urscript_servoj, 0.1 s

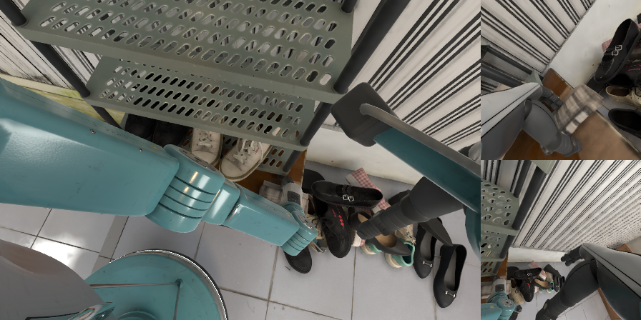R joints 121 11 -92 121 -120 99 -72, 503 18 766, 0 0 -100, 100 0 0, 96, tips 15 -12 123, 21 106 124, 4 106 125. L joints 50 -8 -66 31 -16 -65 108, 526 110 295, -9 11 -99, -76 -65 0, 74, tips 15 -3 124, 21 -91 125, 4 -92 125. Torso joints 49. Camera 321 69 997, 22 29 -93, 85 -52 4
servoj([2.1113, 0.1870, -1.5971, 2.1098, -2.0861, 1.7265, -1.2536]) # right
rq_move(0) # right
set_thumb([0.015, -0.012, 0.123]) # right
set_index([0.021, 0.106, 0.124]) # right
set_middle([0.004, 0.106, 0.125]) # right
servoj([0.8770, -0.1315, -1.1482, 0.5471, -0.2723, -1.1429, 1.8828]) # left
rq_move(59) # left
set_thumb([0.015, -0.003, 0.124]) # left
set_index([0.021, -0.091, 0.125]) # left
set_middle([0.004, -0.092, 0.125]) # left
set_torso([0.049])

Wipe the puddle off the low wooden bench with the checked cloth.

servoj([2.1120, 0.1876, -1.5960, 2.1105, -2.0852, 1.7268, -1.2537]) # right
servoj([0.8783, -0.1298, -1.1543, 0.5499, -0.2657, -1.1438, 1.8843]) # left
rq_move(84) # left
set_thumb([0.015, -0.009, 0.124]) # left
set_index([0.021, -0.086, 0.125]) # left
set_middle([0.004, -0.087, 0.125]) # left
